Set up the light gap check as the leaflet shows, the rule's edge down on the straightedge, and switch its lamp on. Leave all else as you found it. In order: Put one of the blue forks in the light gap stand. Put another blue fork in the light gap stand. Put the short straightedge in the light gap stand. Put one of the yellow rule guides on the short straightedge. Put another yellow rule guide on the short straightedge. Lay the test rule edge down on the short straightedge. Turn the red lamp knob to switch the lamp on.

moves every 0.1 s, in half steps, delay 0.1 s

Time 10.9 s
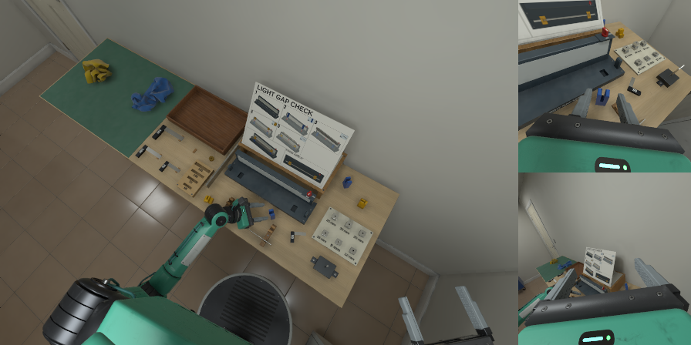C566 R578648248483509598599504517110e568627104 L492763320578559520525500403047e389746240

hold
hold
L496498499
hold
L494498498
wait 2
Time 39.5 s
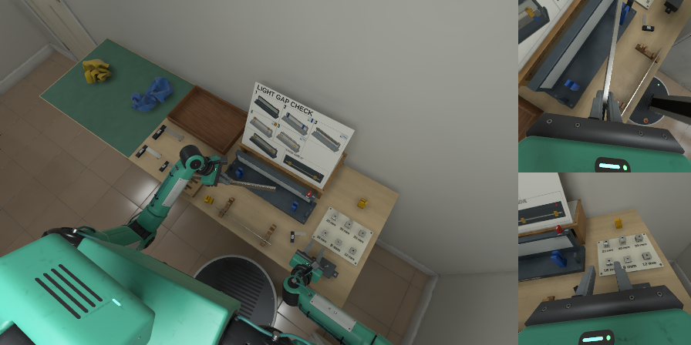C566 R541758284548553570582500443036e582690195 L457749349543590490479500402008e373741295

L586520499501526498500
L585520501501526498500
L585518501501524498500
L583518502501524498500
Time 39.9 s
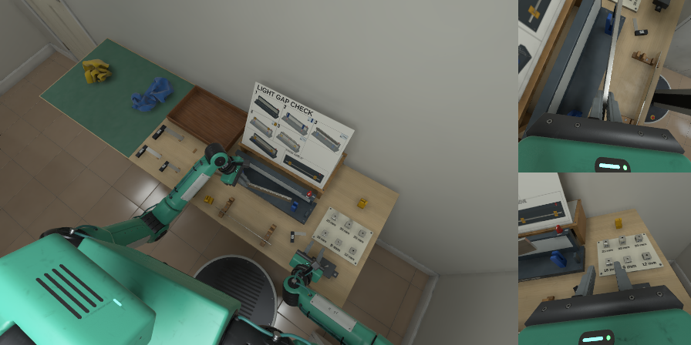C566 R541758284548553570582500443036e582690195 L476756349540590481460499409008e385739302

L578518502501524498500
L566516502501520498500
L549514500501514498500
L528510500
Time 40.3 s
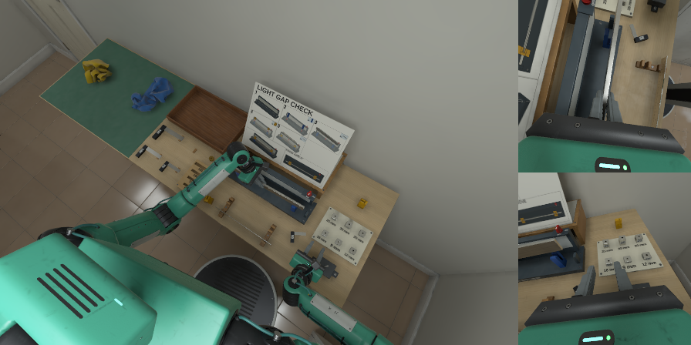C566 R541758284548553570582500443036e582690195 L492762349536590475444499417008e399734308

hold
L497492501500500500500
hold
hold
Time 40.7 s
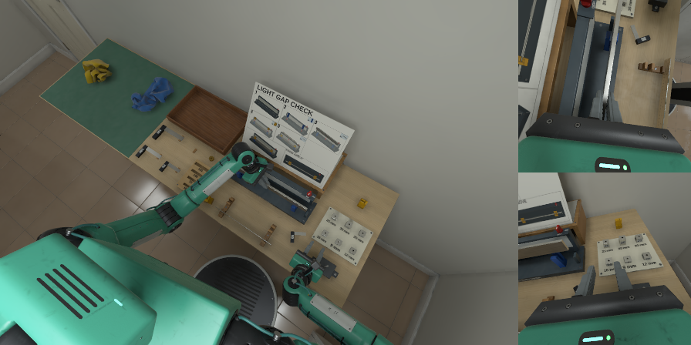C566 R541758284548553570583500444036e582690195 L494763349536590474443499418008e401734309

L497494503
L494496504
L494498504
L496498500
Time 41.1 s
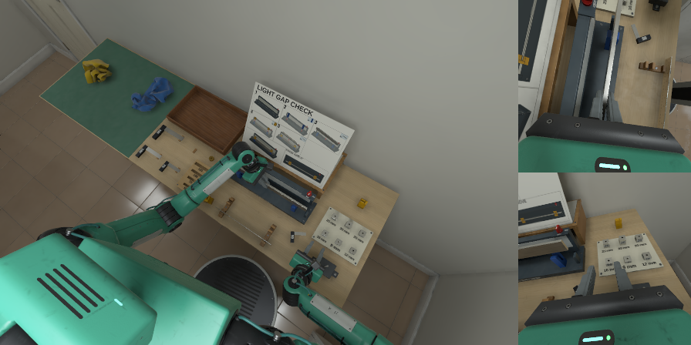C566 R541758284548553570582500443036e582690195 L493764350536590474443499418008e401734309

L496500499
L496504499
L496508499
L496510499
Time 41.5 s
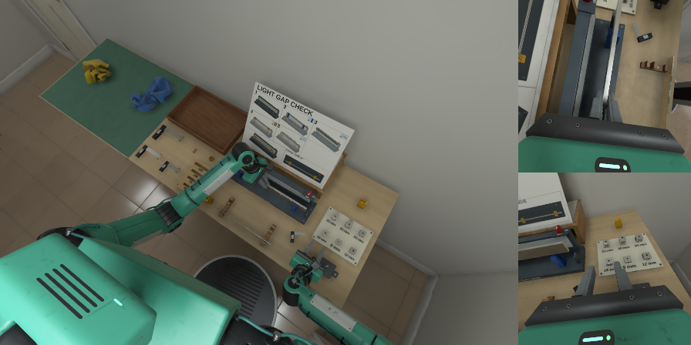C566 R541758284548553570583500443036e582690195 L493766350536590474443499418008e400734309

L496514499
L496516499
L496514499e496498505
L496510499
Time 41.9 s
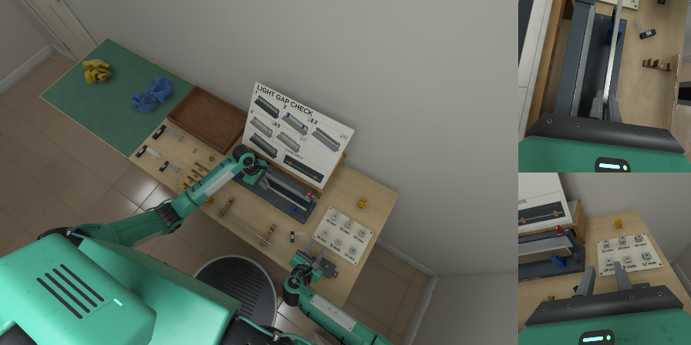C566 R541758284548553570583500443036e582690195 L493771349536590474443499418008e400734308

L496508500
L498508499
L498508499
L496508499
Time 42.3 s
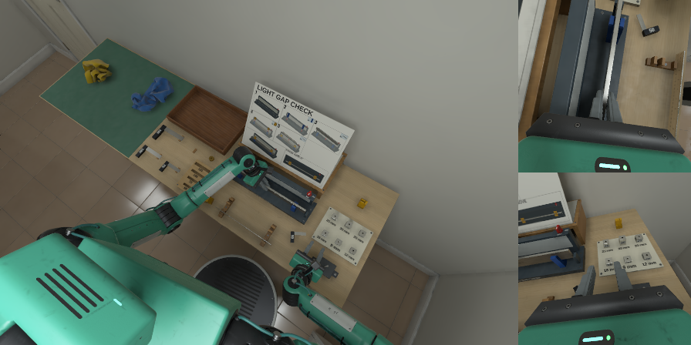C566 R541758284548553570583500443036e582690195 L494774350536590474443499418008e400734308

L496508499
L496506499
hold
L496498500
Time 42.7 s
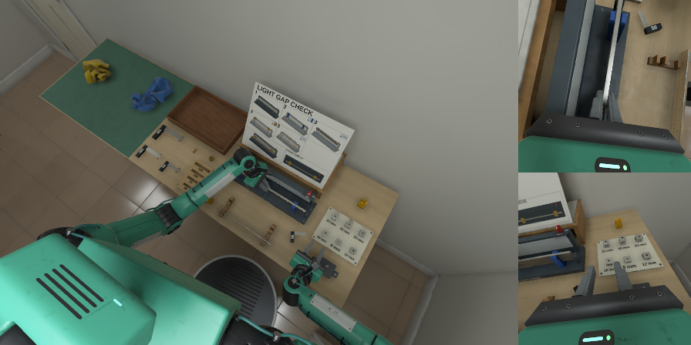C566 R541758284548553570583500443036e582690195 L494776349536590474443499418008e400735307

hold
hold
R481492505497494501500 L496502499500500500516
R462484511496488500500
R439476515495480502500 L496502499
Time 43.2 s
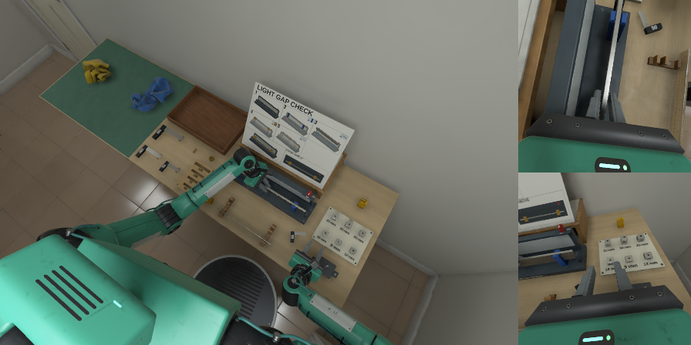C566 R539757285546554571584500446036e582690195 L494776349536590474443499418024e400734307

R421470521492474503503 L496496500
R406468526490470503500e498520540 L493480502
R396468531490466503500 L485464505
R390476535489464500500 L467460509
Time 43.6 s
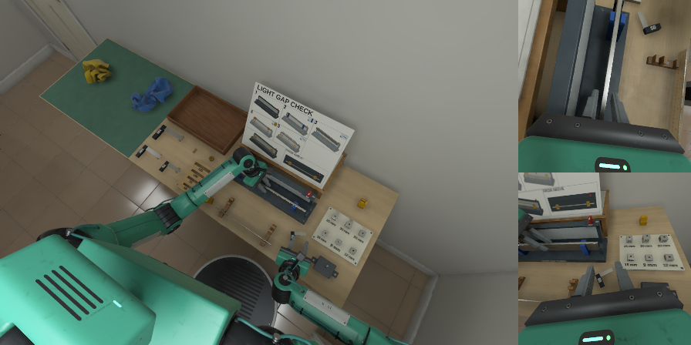C566 R519751291528560575594499466039e581695203 L492773350536590474443499418024e399734308

R389484539489462500500 L443464508
R388492540492462499500 L417472509
R387498542493462497503 L395478511
R388502545493464497500e467538592 L384484511
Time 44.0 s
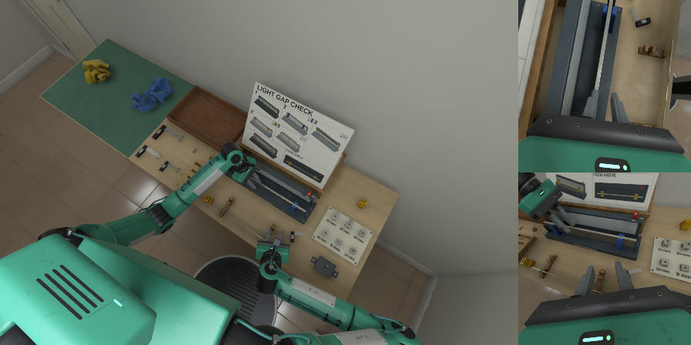C566 R499749298510564576599497489039e577703213 L480767352536590475444499417024e391736308

R390506546493464497500e463532595 L382486510
R393510545495462496500e462524594 L384488511
R397512544495462496500 L384488511500502500500
R404514542497462497500 L384486511
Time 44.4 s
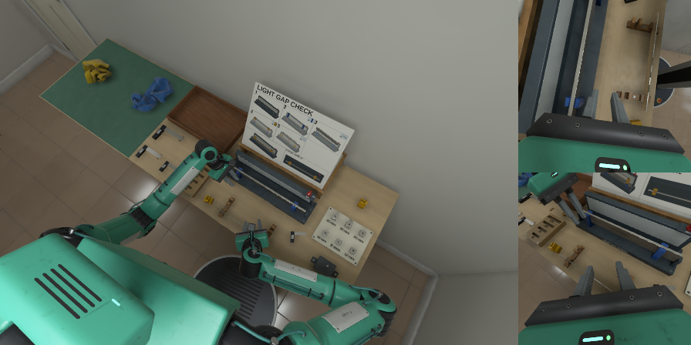C566 R477751308492568573598494516042e569710233 L455764355537590475444500417024e373737306

R413516542496462499500 L387486510
R420518542496462499500 L385486509e400476502
R426516542497462501500 L387488510e389464509
R433518541497462501500 L386488512e401462501
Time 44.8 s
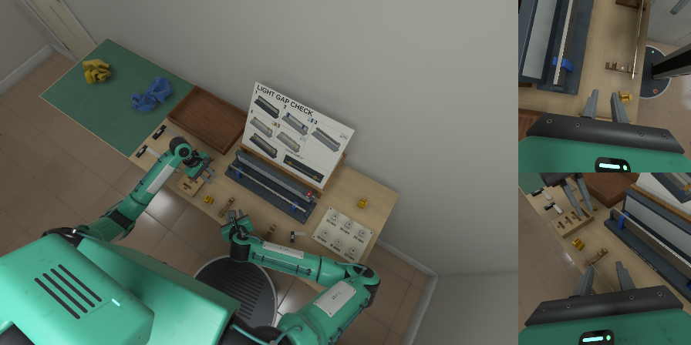C566 R459754317474570567590493542042e561711250 L431762357536590475443500418024e354735303

R438520538497462501503 L387486510
R445522537497464501500 L388486508
R450524536495462502500 L388486508
R454524536495462502500 L396488509e424456490
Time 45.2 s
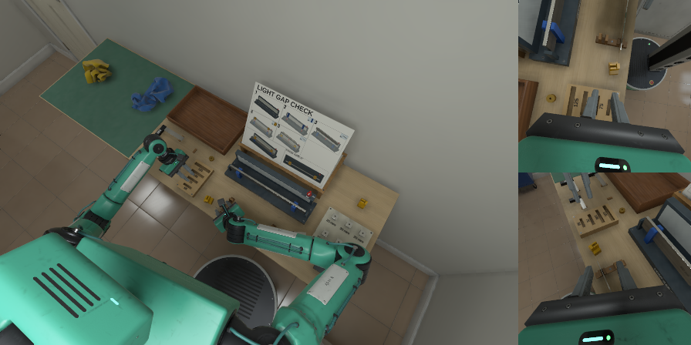C566 R445759326457571556576494565045e557706264 L407759360537589474443500418024e334728301

R456524537497462503500 L407488507e423446498
R458526535497462503500 L425490505e441456499
R459524534496462500500 L443492504
R463522531496466500500e440406601 L470494501
